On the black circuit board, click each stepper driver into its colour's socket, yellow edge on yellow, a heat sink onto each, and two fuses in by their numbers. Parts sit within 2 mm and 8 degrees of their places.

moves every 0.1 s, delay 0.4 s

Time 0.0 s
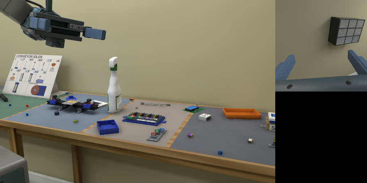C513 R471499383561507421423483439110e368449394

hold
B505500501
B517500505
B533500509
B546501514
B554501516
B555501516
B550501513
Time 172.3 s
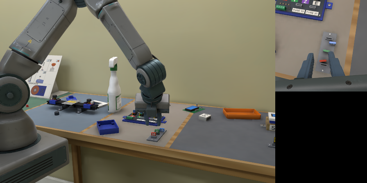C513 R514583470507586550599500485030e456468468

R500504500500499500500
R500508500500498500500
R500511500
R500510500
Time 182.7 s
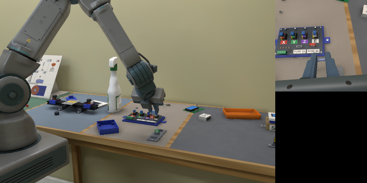C513 R513576498525573563593500463016e445463470

R495514509500501500500
R498509503
hold
hold
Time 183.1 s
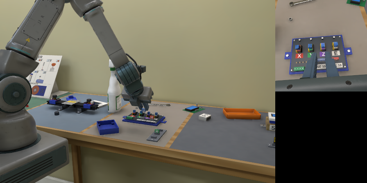C513 R506581512527573562592500460016e442464476

hold
R500502500
R500505499
R500506499
R500504500
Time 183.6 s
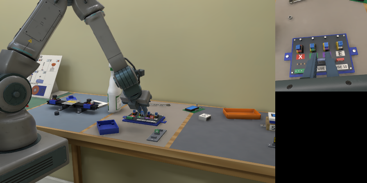C513 R506583512528573562591500460016e443465478

R500504500
R500505500
R500507500
R500509500
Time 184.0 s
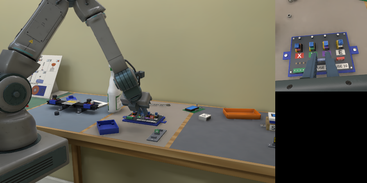C513 R506585512528573562591500460016e444466479

R501511501
R501511501
R500510500
hold
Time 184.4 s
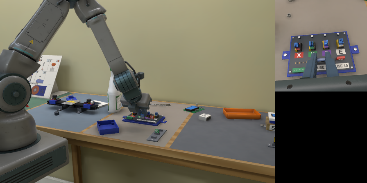C513 R506586512528573563592500460016e445468480

hold
R500504500
R500500499
R500499499
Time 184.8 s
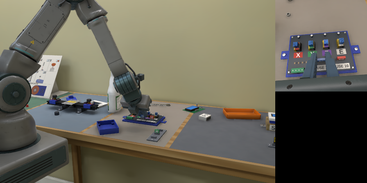C513 R506587512528572563592500460016e446468481

hold
hold
R500500499500501500511
hold
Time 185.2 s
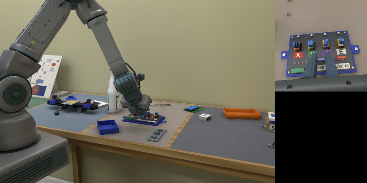C513 R506587512528573562592500460016e445468480

hold
hold
R500501501
hold
hold
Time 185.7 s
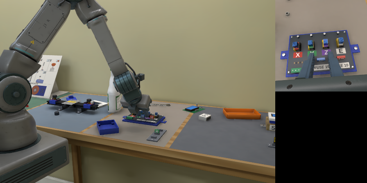C513 R506587512528573562591500459027e445468480

hold
R500493500
R500485499
R499474498
R498466497500500500540
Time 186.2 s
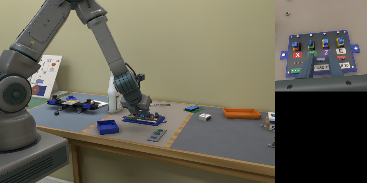C513 R506587512528573562591500459027e445468481

R496458493500499500540
R494454486500499500536
R490457476
R486467469
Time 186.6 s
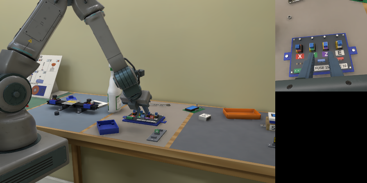C513 R506579512528573562591500459029e439462474

R486489469
R489509475
R494519485
R498517494
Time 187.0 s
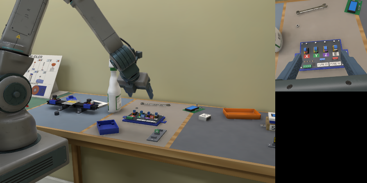C513 R502561504528573562591500460080e427452457

R499510498
hold
R500500500
hold
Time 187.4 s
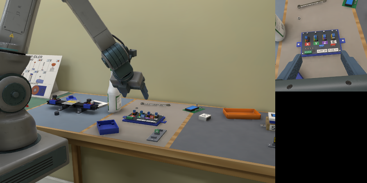C513 R498564495528573562591500460080e428452457

hold
hold
hold
hold
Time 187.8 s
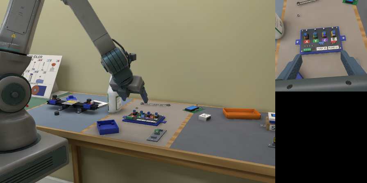C513 R498566495528573562591500460080e429453458

hold
hold
hold
hold
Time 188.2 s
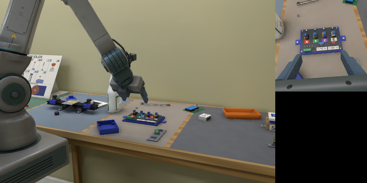C513 R498566495528573562592500460080e429453458

hold
hold
hold
hold
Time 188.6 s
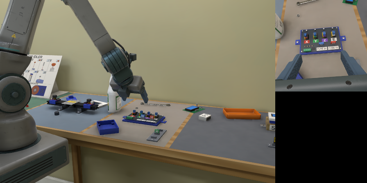C513 R498566495528573562592500460080e429453458

done
